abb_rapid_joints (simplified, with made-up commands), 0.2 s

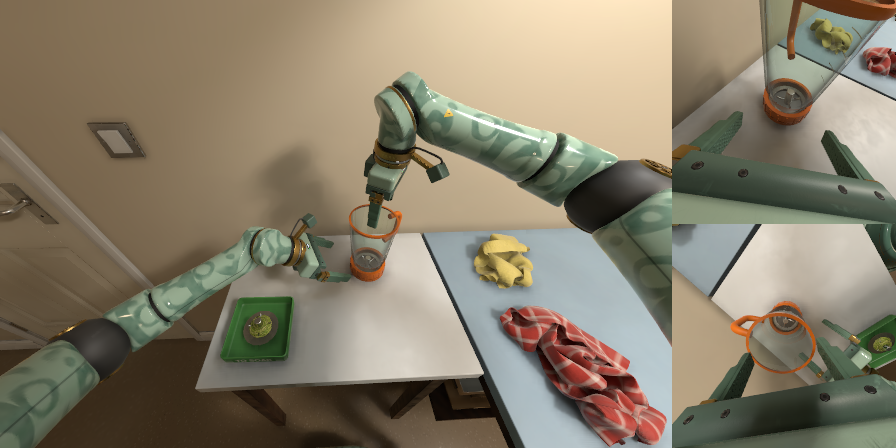R joints 95 27 -77 90 -140 124 139, 524 -122 245, 11 0 -99, -85 51 -9, 88. L joints 51 25 -61 91 -124 53 -39, 518 -23 76, 26 -76 -59, -95 -32 0, 110. Torso joints 367. Base. Camera 140 -4 550, 74 -3 -67, -5 -100 0
T_ROB_R: MoveAbsJ [94.7,27.1,-76.7,90.1,-139.7,124.0,139.4], v10, fine, tool0;
T_ROB_R: g_MoveTo 87.5;
T_ROB_L: MoveAbsJ [50.7,25.4,-60.6,91.4,-123.6,52.8,-39.3], v10, fine, tool0;
T_ROB_L: g_MoveTo 109.9;
Set_torso [366.7];
Set_base [0.0,0.0,0.0];

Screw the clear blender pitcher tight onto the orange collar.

T_ROB_R: MoveAbsJ [94.0,32.9,-74.4,103.2,-141.0,122.1,141.5], v300, fine, tool0;
T_ROB_R: g_MoveTo 101.5;
T_ROB_L: MoveAbsJ [57.6,27.9,-64.6,95.5,-128.6,63.7,-33.4], v150, fine, tool0;
T_ROB_L: g_MoveTo 110.0;
Set_base [-0.1,0.1,0.0];
